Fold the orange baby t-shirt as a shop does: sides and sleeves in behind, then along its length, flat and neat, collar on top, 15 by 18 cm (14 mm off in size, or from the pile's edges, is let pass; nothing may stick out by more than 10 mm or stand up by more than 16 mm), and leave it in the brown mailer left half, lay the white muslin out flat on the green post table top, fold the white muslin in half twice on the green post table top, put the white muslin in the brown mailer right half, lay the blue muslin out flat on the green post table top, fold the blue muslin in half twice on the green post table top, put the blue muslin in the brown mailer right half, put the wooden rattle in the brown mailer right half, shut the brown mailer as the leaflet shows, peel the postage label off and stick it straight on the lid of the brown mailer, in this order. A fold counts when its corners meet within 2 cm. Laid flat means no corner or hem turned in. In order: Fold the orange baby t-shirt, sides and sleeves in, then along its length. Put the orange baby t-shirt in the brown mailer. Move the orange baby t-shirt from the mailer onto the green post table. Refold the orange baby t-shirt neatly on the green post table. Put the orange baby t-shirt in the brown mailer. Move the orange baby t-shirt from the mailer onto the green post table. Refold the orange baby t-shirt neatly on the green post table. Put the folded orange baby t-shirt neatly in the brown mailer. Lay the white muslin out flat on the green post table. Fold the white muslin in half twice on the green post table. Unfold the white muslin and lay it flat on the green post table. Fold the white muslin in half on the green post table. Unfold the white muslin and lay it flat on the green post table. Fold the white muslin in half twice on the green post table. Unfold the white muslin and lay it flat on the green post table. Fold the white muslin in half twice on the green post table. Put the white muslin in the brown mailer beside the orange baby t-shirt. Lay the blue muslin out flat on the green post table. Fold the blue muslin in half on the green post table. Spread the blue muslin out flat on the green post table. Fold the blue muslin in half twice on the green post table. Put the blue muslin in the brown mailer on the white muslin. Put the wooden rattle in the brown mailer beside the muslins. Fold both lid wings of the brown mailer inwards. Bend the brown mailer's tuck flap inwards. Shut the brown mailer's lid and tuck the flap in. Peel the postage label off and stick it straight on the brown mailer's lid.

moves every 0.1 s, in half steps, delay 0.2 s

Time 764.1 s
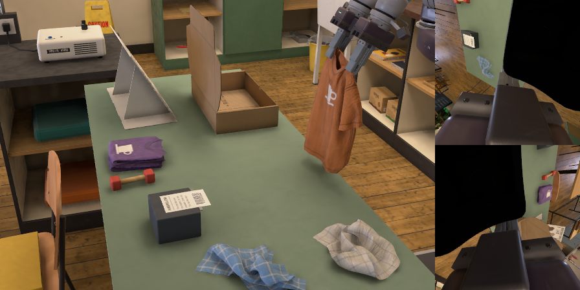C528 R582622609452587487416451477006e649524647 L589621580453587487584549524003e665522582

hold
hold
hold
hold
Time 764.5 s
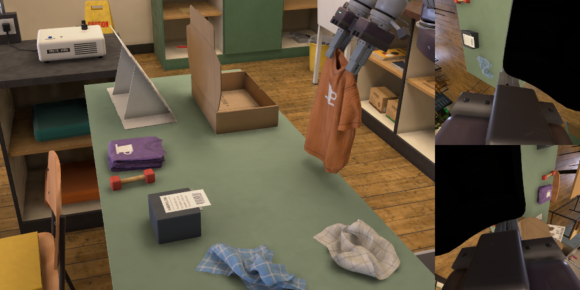C528 R582622609452587487416450477006e649524647 L589621580453587487584549524003e665522582

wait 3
R515498505502500500500 L515498503
R532500510502500498500 L532498508499500496500
R550500517501500494500 L549498513501500494500
R563498521502500491500 L562500517503500493500
R565500520504500491500 L564500516502500491500
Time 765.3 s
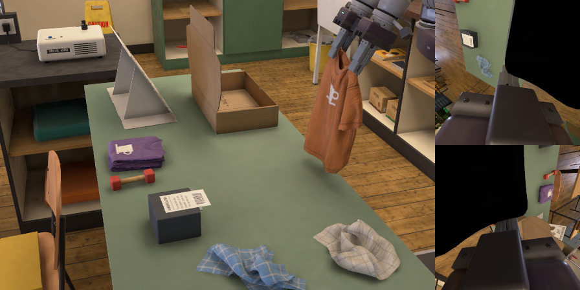C528 R586623611454588487415452477006e652522649 L593621581455588487585547524003e668520583

R557504520504500489500 L558504514504500487500
R537510513503500485500 L538510507503500485500
R520522506505500483500 L519520505505500483500
R509540502506500480500 L509540502506500480500
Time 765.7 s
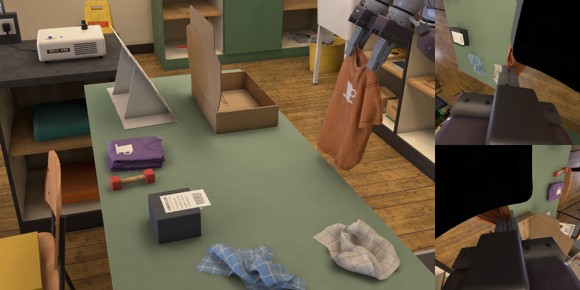C528 R599623615460591489412459476006e657519651 L606622584461591489588541525003e673518583

R506556501506500478500 L506556501506500480500
R507568503504500479500 L508568500506500480500
R509574502505500481500 L511576502505500481500
R511570502505500483500 L511572502505500483500
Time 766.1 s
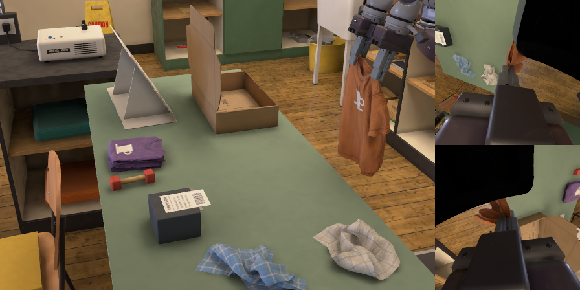C528 R601633615474596493407474474006e647524644 L608632585475596493593526527003e662523583

R509562504503500485500 L511562502505500485500
R507546503502500487500 L509548502504500487500
R506532501502498491500 L506532501502500491500
R506516501 L506516501
